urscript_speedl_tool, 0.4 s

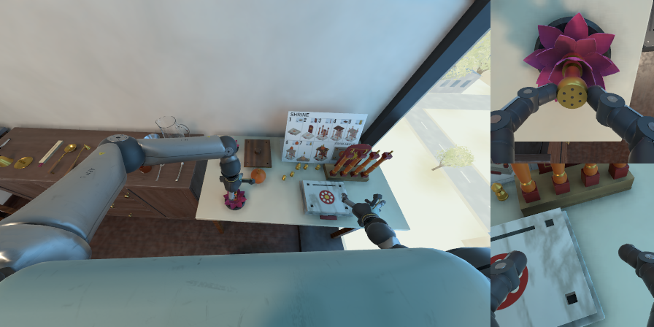R 516 725 293, 25 57 78, 95 -1 -31, 83, tips 0 -51 145, 23 102 129, 0 50 147, -23 102 129. L -55 728 329, 0 100 1, -14 1 -99, 23, tips 0 21 144, 23 -97 134, 0 -19 146, -23 -97 134. Base. Camera 838, 0 83 56, 100 0 0

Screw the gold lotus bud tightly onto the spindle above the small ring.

speedl(in_tool([0.000, 0.000, 0.000, 0.00, 0.00, 0.00]), a=5) # right
rq_move(85) # right
set_thumb([0.000, 0.000, 0.000]) # right
set_index([0.000, 0.000, 0.000]) # right
set_middle([0.000, 0.000, 0.000]) # right
set_ring([0.000, 0.000, 0.000]) # right
speedl(in_tool([-0.001, -0.001, 0.006, 0.00, 0.01, 2.11]), a=5) # left
rq_move(240) # left
set_thumb([0.000, 0.000, 0.000]) # left
set_index([0.000, 0.013, 0.010]) # left
set_middle([0.000, 0.000, 0.000]) # left
set_ring([0.000, 0.015, 0.011]) # left
set_base([0.000, 0.000, 0.000])
